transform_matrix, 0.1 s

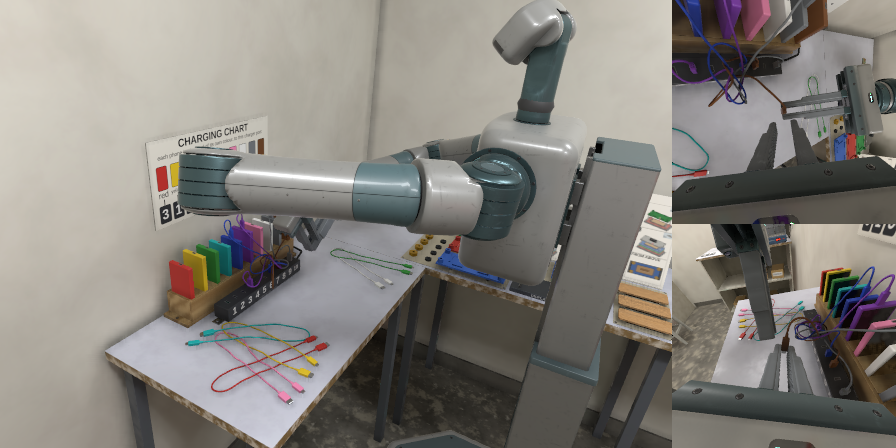R 556 -9 149, 0 82 -57, 95 -17 -25, 11. L 534 24 179, 0 -56 -83, 0 -83 56, 26. Base. Camera -51 961 733, 44 -80 -41, -86 -50 6
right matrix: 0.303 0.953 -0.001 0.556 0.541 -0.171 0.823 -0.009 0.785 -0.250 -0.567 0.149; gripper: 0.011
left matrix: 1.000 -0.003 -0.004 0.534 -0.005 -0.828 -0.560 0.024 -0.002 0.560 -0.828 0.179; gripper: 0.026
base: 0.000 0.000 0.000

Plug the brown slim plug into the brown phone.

right matrix: 0.303 0.953 -0.001 0.555 0.541 -0.171 0.824 -0.009 0.785 -0.250 -0.567 0.149; gripper: 0.000
left matrix: 1.000 -0.003 -0.005 0.538 -0.005 -0.828 -0.561 0.023 -0.002 0.561 -0.828 0.178
